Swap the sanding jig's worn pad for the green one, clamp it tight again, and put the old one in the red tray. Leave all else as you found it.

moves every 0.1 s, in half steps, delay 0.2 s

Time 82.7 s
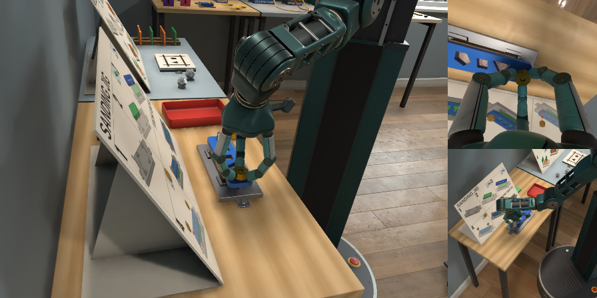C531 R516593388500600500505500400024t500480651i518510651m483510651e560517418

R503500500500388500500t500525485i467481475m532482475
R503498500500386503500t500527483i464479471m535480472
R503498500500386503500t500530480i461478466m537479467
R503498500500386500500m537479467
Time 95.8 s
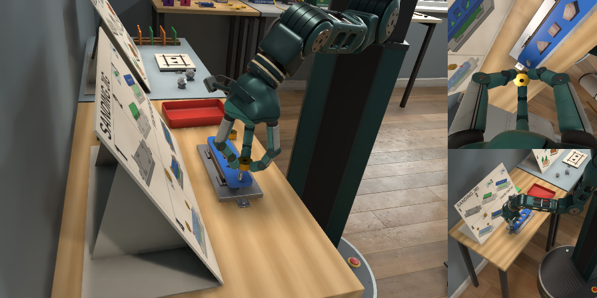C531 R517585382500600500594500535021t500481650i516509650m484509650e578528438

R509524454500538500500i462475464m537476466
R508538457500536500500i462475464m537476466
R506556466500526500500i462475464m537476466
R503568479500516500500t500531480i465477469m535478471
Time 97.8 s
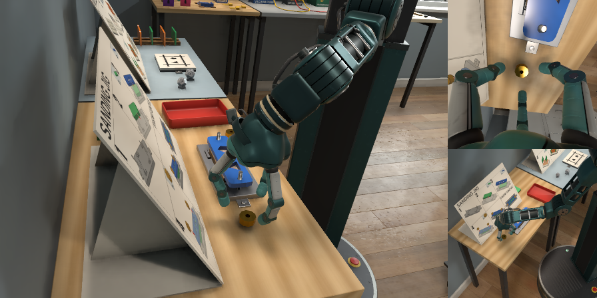C531 R520593368500600499600500494072t500455653i538522653m462522652e572523423

R493476560502486499500
R491488565500484500500
R491496565500484500500
R492500566500486500500
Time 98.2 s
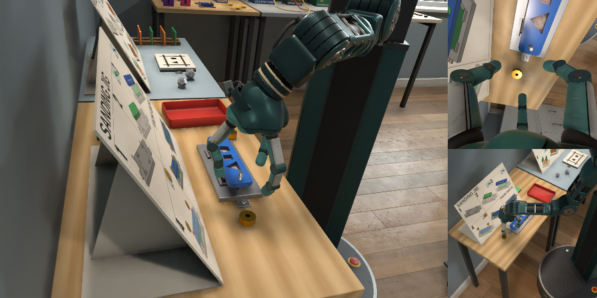C531 R519585378500600500600500502083t500450653i543525653m457525652e576526432

R492500566500486500500
R492502566500484500500
R492502566500484500500
R493510563501486502500
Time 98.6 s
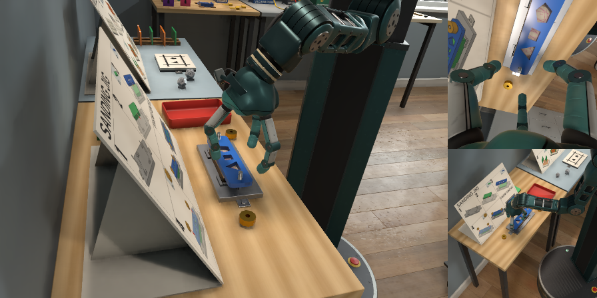C531 R517585392500600500599500513083t500450653i543525653m457525652e581529442

R493522558501488502500
R495522538500492500500
R498512517500496500500
hold
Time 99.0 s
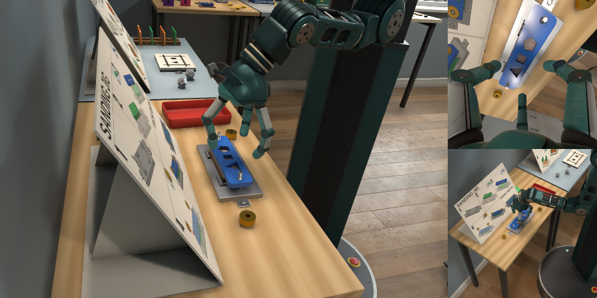C531 R515587405500600500597500524083t500450653i543525653m457525652e586530448

hold
hold
R500498500
hold
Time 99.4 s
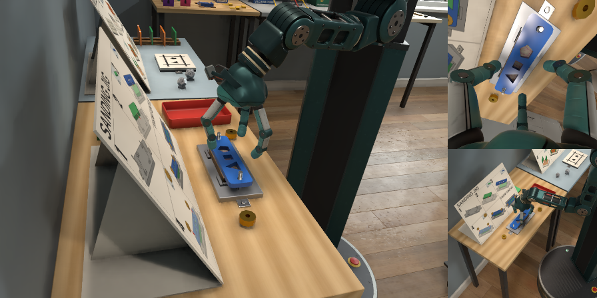C531 R515588407500600500597500526083t500450653i543525653m457525652e587530449

Re499512498
Re499524498
Re499530498
Re499532498
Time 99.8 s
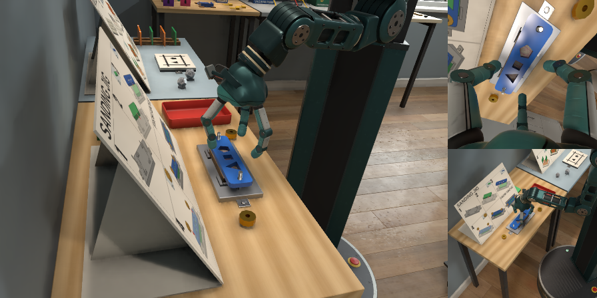C531 R515588407500600500597500526083t500450653i543525653m457525652e587530449

Re496536498
Re495540497
Re493542495
Re492542494
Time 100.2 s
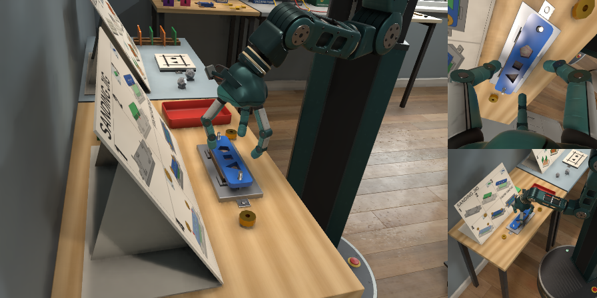C531 R515588407500600500597500526083t500450653i543525653m457525652e587537449

Re489542493
Re489542493
Re488542492
Re488538492
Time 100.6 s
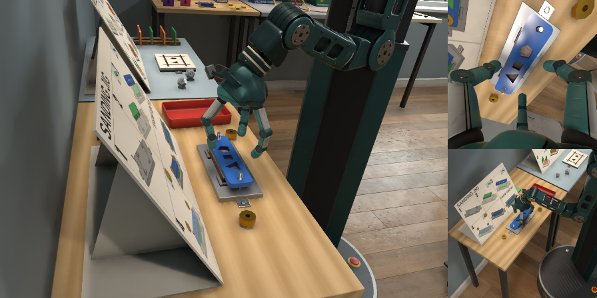C531 R515588407500600500597500526083t500450653i543525653m457525652e585546448

Re488534492
Re488530492
R500502500e489524493
Re492518494
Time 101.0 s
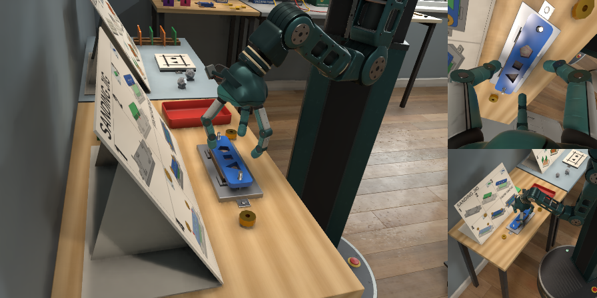C531 R515588407500600500597500526083t500450653i543525653m457525652e583554447

hold
hold
hold
hold
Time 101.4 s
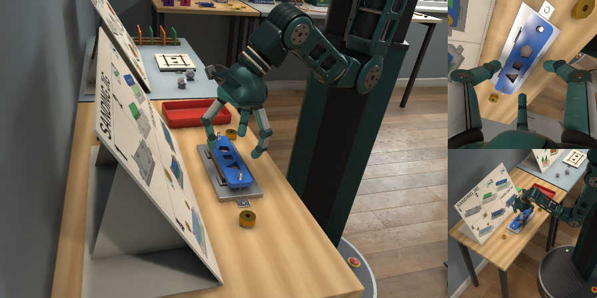C531 R515588407500600500597500526083t500450653i543525653m457525652e582558446

R500514503
R499528506500498500500
R501536504
R501536502t500503500i498499500m502499500
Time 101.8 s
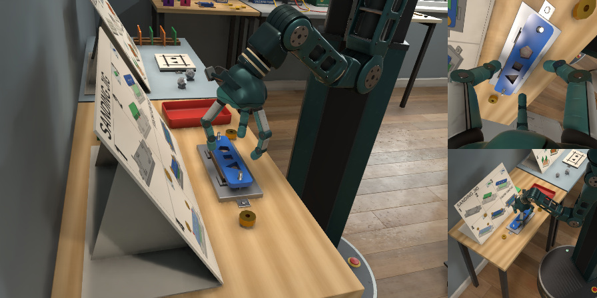C531 R515590408500600500597500526083t500450653i543525653m457525652e582558446

R500530500t500509500i493496500m507496500
R500522500t500512500i490494500m510494500
R500512500t500512500i489494500m510494500
Rt500501499i497498499m503498500
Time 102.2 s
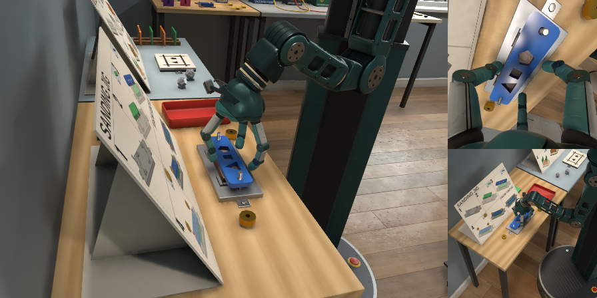C531 R515597408500600500596500526074t500455653i540523653m460523652e584558447

Rt500505498i496498498m504498499
Rt500512497i488493496m511493497
Rt500518495i481489493m518489493
Ri484491494m516491494
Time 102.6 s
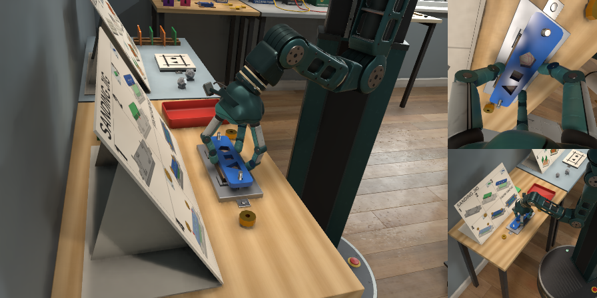C531 R515598408500600500596500526063t500458652i533519652m467519652e585559448

Rt500522495i484491495m515491495
Rt500522495i488492496m512493496
Ri488492496m511492496
Ri488491496m511492496
Ri488491496m511492496
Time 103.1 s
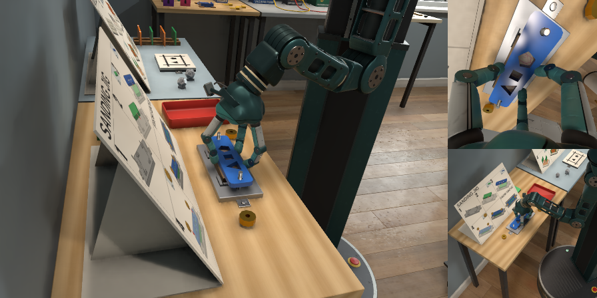C531 R515598408500600500596500526055t500457653i528516651m472516650e585559448

Ri489491496m511491497
Ri489490495m510491496
Ri489490495m510490496
R500498500i489490496m510490496
R500484500i489489496m510490496
R500466500t500522494i490489496m510489496
R500454500i490489495m509489496
R502450496i490488495m509489496
